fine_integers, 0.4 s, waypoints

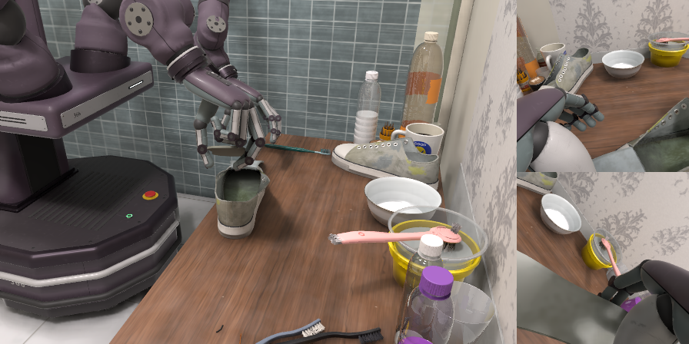R 639 -358 207, 6 -21 -98, 98 19 2, 33, tips 15 13 139, 24 62 141, 6 61 140, -9 32 69, -22 32 62. L 558 -27 107, 11 -49 -87, -97 -23 0, 114, tips 15 24 137, 21 -109 141, 4 -109 140, -13 -110 136, -28 -111 118. Camera 879 -965 521, -26 85 -46, 96 29 0
63890,-35803,20726,18827,22829,-1873,3312,1494,1309,13942,2405,6189,14073,643,6052,13998,-914,3190,6913,-2236,3188,6198,55827,-2672,10710,21611,-17124,5772,11420,1506,2442,13740,2103,-10926,14062,402,-10935,14050,-1253,-11003,13594,-2806,-11110,11814

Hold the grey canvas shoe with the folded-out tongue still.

63795,-35427,19993,18879,22709,-2100,3161,1554,1444,13937,2345,6033,14051,641,6058,13995,-915,3186,6921,-2234,3188,6206,56202,-4306,7859,21607,-17121,5769,11420,1504,2440,13741,2105,-10924,14062,402,-10933,14050,-1255,-11000,13594,-2807,-11109,11814
